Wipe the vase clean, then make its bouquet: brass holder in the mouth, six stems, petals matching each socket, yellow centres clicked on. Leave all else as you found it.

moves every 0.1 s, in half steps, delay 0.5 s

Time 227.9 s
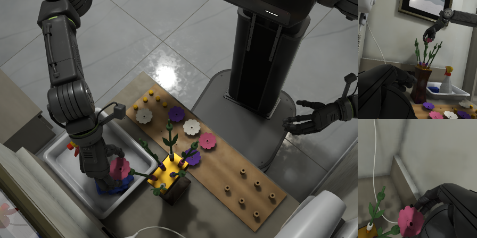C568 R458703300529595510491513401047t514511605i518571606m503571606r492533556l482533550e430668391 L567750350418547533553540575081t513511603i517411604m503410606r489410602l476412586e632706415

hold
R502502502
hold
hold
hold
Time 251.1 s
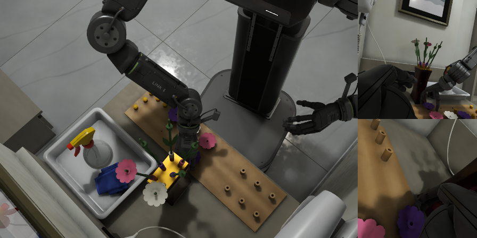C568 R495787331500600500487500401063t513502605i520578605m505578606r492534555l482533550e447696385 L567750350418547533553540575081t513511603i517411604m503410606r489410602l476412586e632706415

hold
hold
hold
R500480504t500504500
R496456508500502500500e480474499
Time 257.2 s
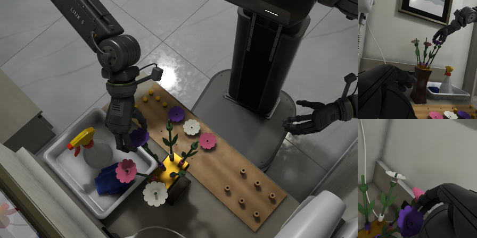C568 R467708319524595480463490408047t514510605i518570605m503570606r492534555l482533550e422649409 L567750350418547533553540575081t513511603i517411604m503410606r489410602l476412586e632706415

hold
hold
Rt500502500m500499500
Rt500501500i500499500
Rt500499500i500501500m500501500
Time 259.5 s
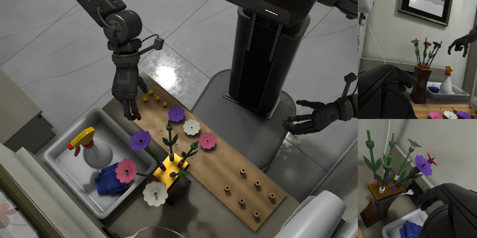C568 R466726350516598489479493402066t513500604i519578605m505579605r492534555l482533550e419659431 L567750351418547533553540575081t513511603i517411604m503410606r489410602l476412586e632706415

R550630541507484512500
R552628533507486510500e532588454
R548622528504488508500e538584454
R535604518502492506500
R523582511502494504500
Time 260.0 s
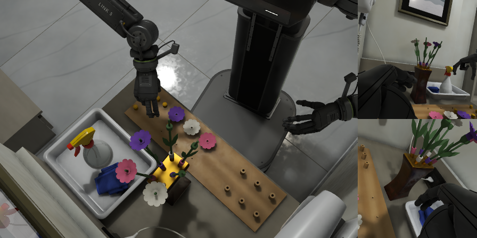C568 R474752361507600496493496400066t513500604i519578605m505579605r492534555l482533550e421675427 L567750351418547533553540575081t513511603i517411604m503410606r489410602l476412586e632706415

R510550505
hold
hold
hold
hold
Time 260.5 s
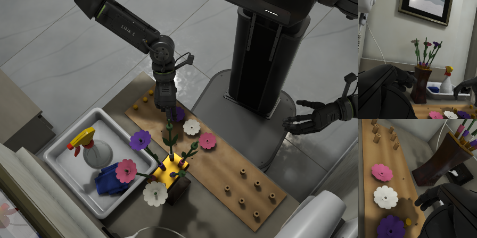C568 R483776367501600500501500400066t513500604i519578605m505579605r492534555l482533550e427691420 L567750350418547533553540575081t513511603i517411604m503410606r489410602l476412586e632706415

R502510500
R502522500
R502530502
R500530502
R500520502
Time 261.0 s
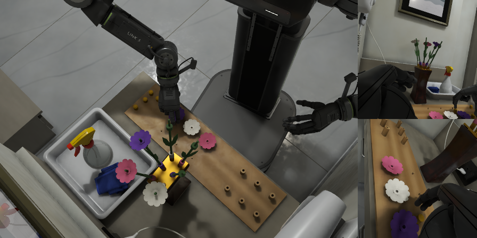C568 R483781368500600500502500400066t513500604i519578605m505579605r492534555l482533550e428693419 L567750350418547533553540575081t513511603i517411604m503410606r489410602l476412586e632706415

hold
hold
hold
hold
hold
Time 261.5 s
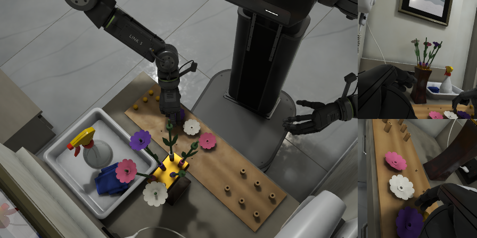C568 R484786368500600500502500400066t513500604i519578605m505579605r492534555l482533550e430695419 L567750350418547533553540575081t513511603i517411604m503410606r489410602l476412586e632706415

R500500500
R500500498
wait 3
Rt500505500i498496500m498497500
Rt501508501i499496500m498496500
Rt501508501i499496500
Rt501507500i500496500m499497500
Ri500496500m500497500
Rt500504500i500496500
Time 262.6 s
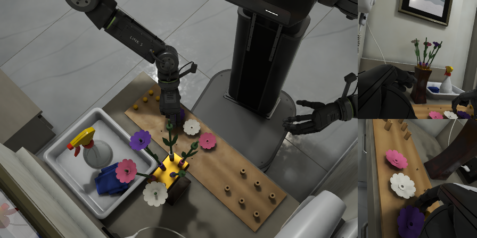C568 R483787367500600500502500400066t513500605i519578605m505579605r492534555l482533550e430696419 L567750350418547533553540575081t513511603i517411604m503410606r489410602l476412586e632706415

Rt500505500m500498500
Rm500498500
Rm500498500
Rt501504500m500498500
hold
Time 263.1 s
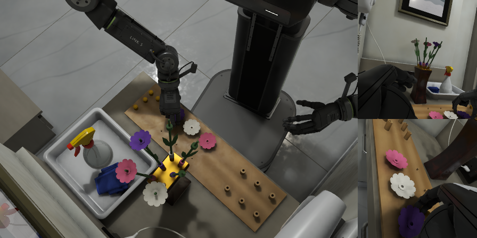C568 R483787367500600500502500400051t514509605i518573605m503573605r492534555l482533550e430696419 L567750350418547533553540575081t513511603i517411604m503410606r489410602l476412586e632706415

Rm500498501
hold
hold
R504478500e494486494
R508452498500500502500e488474493
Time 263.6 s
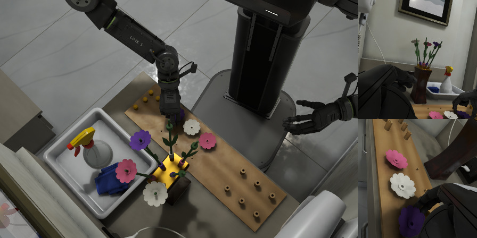C568 R483787367500600500502500400049t514510605i518572605m503571605r492534555l482533550e430696419 L567750350418547533553540575081t513511603i517411604m503410606r489410602l476412586e632706415

R517420487502498502500e483460481
R531398478504498504500e484456467
R540384468504496506500e489452450
R546378460506494506500e497450436
R548376455506492508500e504446424
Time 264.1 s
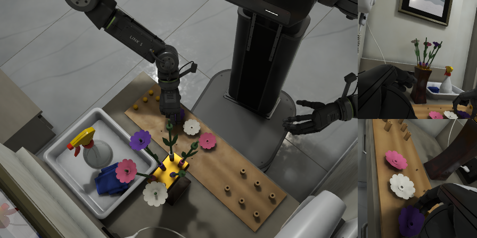C568 R484784367500600500502500400048t515510605i518572605m503571606r492534555l482533550e429695418 L567750350418547533553540575081t513511603i517411604m503410606r489410602l476412586e632706415

R547378451508492508500e510442415
R549378447508492508500e517436409
R547378445509492510500e521430409
R545380442509492510500e529416406
R543380438509490510500e541388402
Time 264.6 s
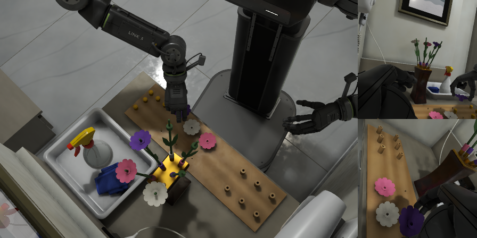C568 R490764361497600502504503400048t515510605i518572605m503571606r492534555l482533550e427687412 L567750350418547533553540575081t513511603i517411604m503410606r489410602l476412586e632706415

R541382434509490510500e549360405 Le500500502
R538382430509490510500e560340417
R534384426509492510500e565348436
R530386422509492510500e560370457
R526390419509492510500
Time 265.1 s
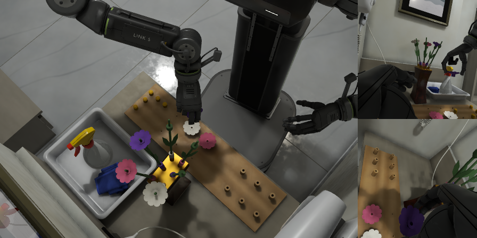C568 R499740350491599508509509401048t515510605i518572605m503570606r492534555l482533550e430674394 L567750350418547533553540575081t513511603i517411604m503410606r489410602l476412586e632706415

R519394413508492508500
R513400405508492508500
R505406400508494508500
R494416392506494508500
R484428387506494508500
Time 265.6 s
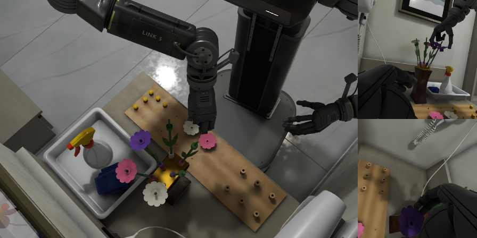C568 R505717335483598513515516402048t515510605i518572605m503570606r492534555l482533550e441646378 L567750350418547533553540575081t513511603i517411604m503410606r489410602l476412586e632706415

R470452387504494506500
R458478394504494506500e537512472
R451512416502494504500
R451538443502496504500
R458552472
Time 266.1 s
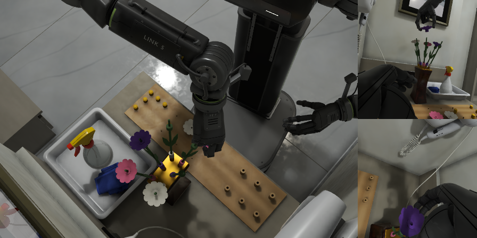C568 R506696312476595519519523405048t515510605i518572605m503570606r492534555l482533550e452634372 L567750350418547533553540575081t513511603i517411604m503410606r489410602l476412586e632706415

R470552494
R482538503
R492520506498500502500
hold
hold
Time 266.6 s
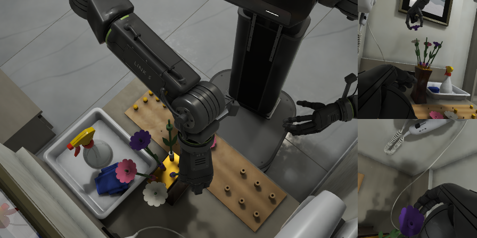C568 R497698296473594521521527406047t515511605i518572605m503570606r492534555l482533550e457639367 L567750350418547533553540575081t513511603i517411604m503410606r489410602l476412586e632706415

hold
hold
hold
R498498504
R496498504
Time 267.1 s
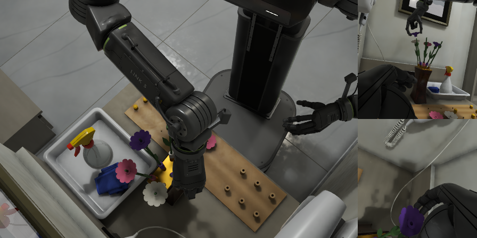C568 R495703296472594521521527406047t515511605i518572605m503570606r492534555l482533550e456642367 L567750350418547533553540575081t513511603i517411604m503410606r489410602l476412586e632706415

hold
R498498504
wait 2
R500502504498498502500
R500506508496498504500
R500508508494496506500
R498506508496498504500
R498504506
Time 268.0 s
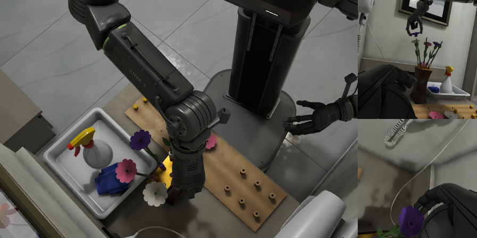C568 R495703296472594521521527406047t515511605i518572605m503570606r492534555l482533550e455641367 L567750350418547533553540575081t513511603i517411604m503410606r489410602l476412586e632706415

R498504504
R498504504
R498504504
hold
R498504504
